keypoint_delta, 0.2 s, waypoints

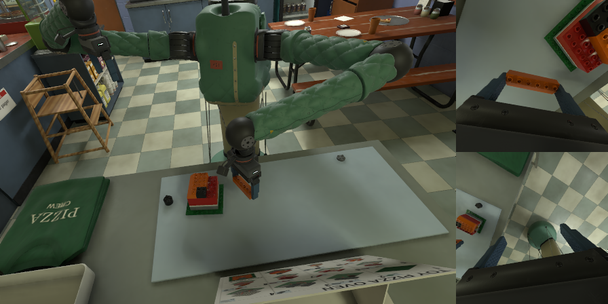R -450 330 818, 0 100 0, -73 0 68, 110. L 6 609 518, 0 100 0, -55 0 84, 95. Base. Camera 715, -5 66 75, 100 8 0

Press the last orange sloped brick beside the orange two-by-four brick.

R500500500500500500500500500 L469492508520500501478501501 B500500500
